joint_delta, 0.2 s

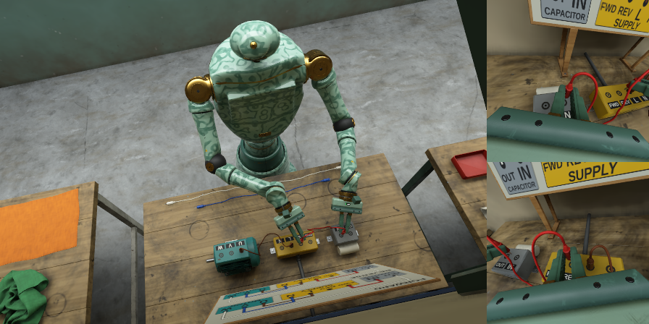R joints 49 5 -56 75 11 -54 62, 651 29 116, 83 29 -47, 32 -95 -1, 12. L joints 32 23 -22 88 44 -49 11, 653 204 116, 82 -31 -48, -36 -93 -1, 12. Torso joints 347. Base. Camera 923 -141 1320, -49 1 -87, 19 98 -9

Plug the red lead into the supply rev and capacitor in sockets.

R495497498486485517503489 L491495501490489523494488 B500500500
